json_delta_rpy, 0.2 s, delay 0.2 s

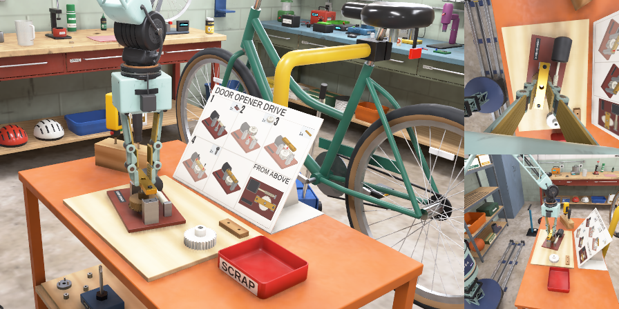R 751 291 976, 0 0 -100, 98 -22 0, 26. Camera 167 -768 1474, 59 73 -35, 79 -62 4

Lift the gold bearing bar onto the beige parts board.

{"arm": {"position": {"x": -11.8, "y": -26.4, "z": 2.9}, "grip": 0.00}}
